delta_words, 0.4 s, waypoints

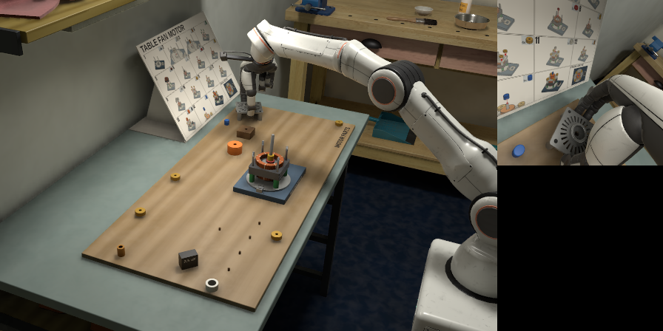R 33 718 1614, 0 100 2, -9 -2 100, 76, tips 21 18 177, 34 115 178, 9 115 178, -14 60 80, -31 59 72. Base. Camera 766, 2 50 86, 100 -4 0

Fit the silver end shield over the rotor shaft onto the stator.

R right 13 up 89 near 117 ccw 18 close 15t501517498i499490499m500491498r500502499l501499501 B500500500
